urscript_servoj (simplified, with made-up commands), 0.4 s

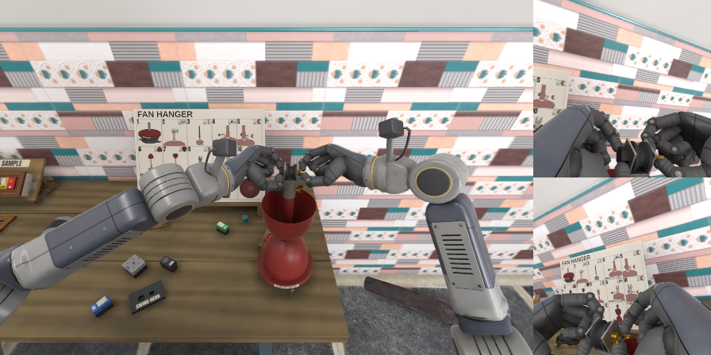R joints 36 53 -36 104 68 -72 52, 532 -67 1087, 2 87 -50, 99 3 10, 2, tips 19 35 107, 19 58 107, 6 45 63, -10 43 56, -22 42 51. L joints 39 77 -73 108 48 -41 90, 534 -36 1083, 15 -84 -53, -97 -2 -25, 3, tips 17 -35 104, 19 -63 107, 6 -43 72, -10 -40 64, -21 -39 57. Torso joints 503. Base. Head 0 36. Camera 121 0 1380, 81 0 -59, 0 -100 0
right: servoj([0.6276, 0.9190, -0.6318, 1.8118, 1.1898, -1.2634, 0.9087])
right: rq_move(251)
right: set_thumb([0.019, 0.035, 0.107])
right: set_index([0.019, 0.058, 0.107])
right: set_middle([0.006, 0.045, 0.063])
right: set_ring([-0.010, 0.043, 0.056])
right: set_little([-0.022, 0.042, 0.051])
left: servoj([0.6814, 1.3445, -1.2819, 1.8806, 0.8426, -0.7201, 1.5770])
left: rq_move(247)
left: set_thumb([0.017, -0.035, 0.104])
left: set_index([0.019, -0.063, 0.107])
left: set_middle([0.006, -0.043, 0.072])
left: set_ring([-0.010, -0.040, 0.064])
left: set_little([-0.021, -0.039, 0.057])
set_torso([0.503])
set_base([0.000, 0.000, 0.0000])
set_head([0.0017, 0.6273])

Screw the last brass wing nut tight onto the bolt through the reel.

right: servoj([0.6052, 0.9850, -0.6288, 1.7671, 1.2209, -1.3615, 1.0347])
right: rq_move(255)
right: set_thumb([0.023, 0.058, 0.091])
right: set_index([0.022, 0.039, 0.095])
right: set_middle([0.006, 0.044, 0.063])
right: set_ring([-0.011, 0.043, 0.056])
left: servoj([0.6832, 1.3412, -1.2947, 1.8893, 0.7982, -0.7021, 1.5944])
left: rq_move(255)
left: set_thumb([0.020, -0.055, 0.093])
left: set_index([0.022, -0.043, 0.095])
left: set_middle([0.006, -0.043, 0.067])
left: set_ring([-0.010, -0.040, 0.059])
left: set_little([-0.020, -0.039, 0.054])
set_base([0.000, 0.000, -0.0001])
